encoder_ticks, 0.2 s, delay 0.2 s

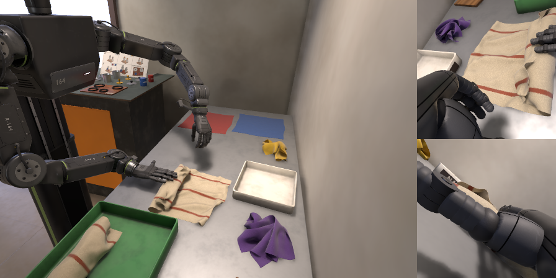R joints 11 17 -75 86 -62 -67 101, 414 -8 795, 58 0 -82, 82 1 58, 81, tips 102 1 26, 22 119 83, 4 128 86, -14 120 83, -32 104 71. L joints 70 47 -97 92 85 -43 2, 498 155 912, -26 0 -96, -69 70 19, 32, tips 13 -17 104, 18 -61 105, 3 -62 105, -10 -62 102, -23 -64 92. Torso joints 831. Base. Camera 755 -643 1383, -22 85 -48, 97 26 3
2176,2243,1189,3028,1345,1285,3201,81,102,1,26,22,119,83,4,128,86,-14,120,83,-32,104,71,2844,2585,947,3098,3016,1560,2068,32,13,-17,104,18,-61,105,3,-62,105,-10,-62,102,-23,-64,92,831,0,0,2048

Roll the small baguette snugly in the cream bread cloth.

2176,2239,1189,3014,1341,1290,3210,81,102,1,27,22,119,83,4,128,86,-14,120,84,-33,106,68,2845,2584,948,3097,3018,1560,2066,32,12,-16,105,18,-62,105,3,-62,105,-10,-62,102,-24,-64,92,831,0,0,2048
